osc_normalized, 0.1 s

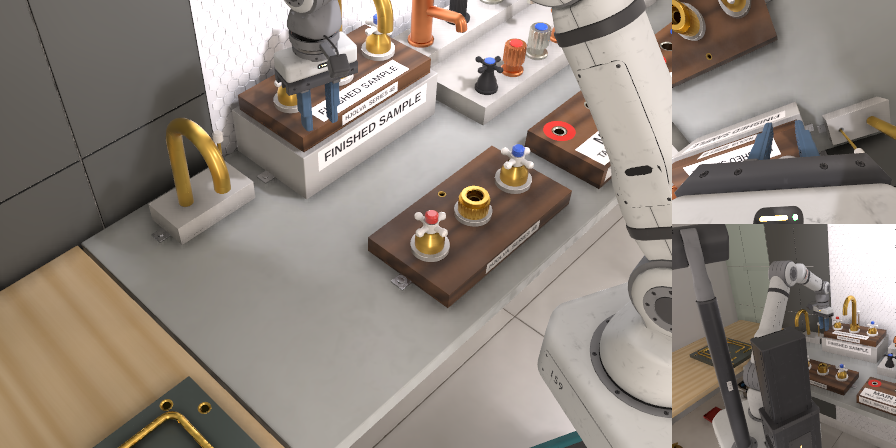R 342 -491 161, -1 1 -100, 99 14 -1, 31. Base. Camera 620 414 894, -22 -67 -71, -94 34 -3

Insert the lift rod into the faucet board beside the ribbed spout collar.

[0.133, -0.050, 0.013, -0.001, -0.005, -0.035, 0.44, 0.000, 0.000, 0.000]
